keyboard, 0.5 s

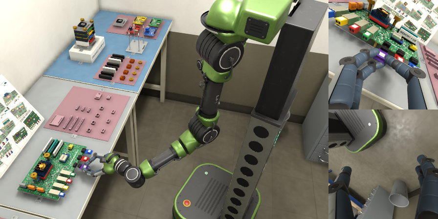R 336 1319 1461, 12 95 -29, -45 31 84, 126, tips 0 -75 146, 12 74 147, -12 74 147. L -311 1105 776, -95 31 7, -4 -34 94, 2, tips 0 10 143, 12 -16 147, -12 -2 143. Base. Camera 2000, 1 70 72, 100 -2 0

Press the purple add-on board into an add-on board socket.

L> a1 k1 l1 x2 thumb 0 3 2 index 0 -1 1 middle 0 -3 2
